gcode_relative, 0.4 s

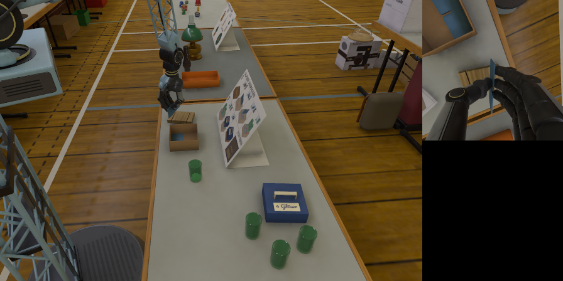R 616 327 105, -5 9 -99, -65 75 11, 0, tips 0 -11 176, 30 10 178, 0 10 178, -30 10 178. Base. Camera 208 -919 893, 35 70 -62, 89 -46 -1

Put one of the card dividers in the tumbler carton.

G91 G1 X-13.8 Y-64.1 Z17.8 A1.4 B-1.3 C-23.7 S0.0
